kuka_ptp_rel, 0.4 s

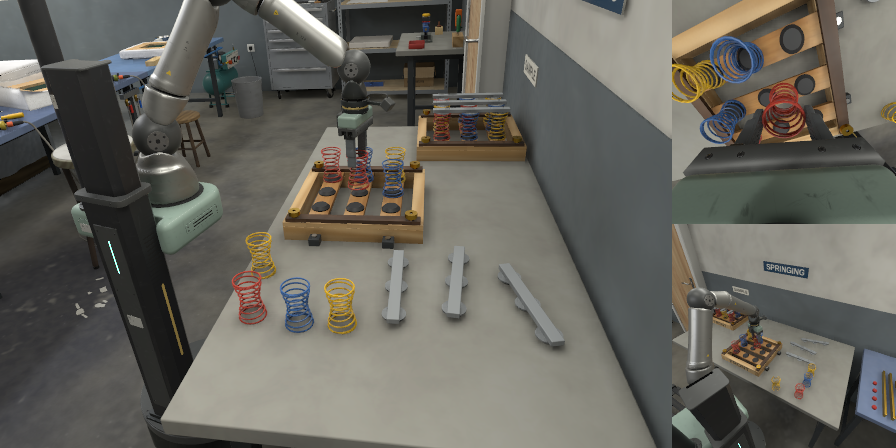R joints 46 26 -25 105 13 52 14, 241 -448 169, 0 0 -100, -100 1 0, 57. Torso joints 489. Base. Camera -841 -911 628, 79 39 -48, 41 -91 -6

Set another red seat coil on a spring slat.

PTP_REL {A1 -3.05, A2 2.22, A3 1.28, A4 0.11, A5 0.86, A6 -2.32, A7 3.62}
GRIP(47.3)
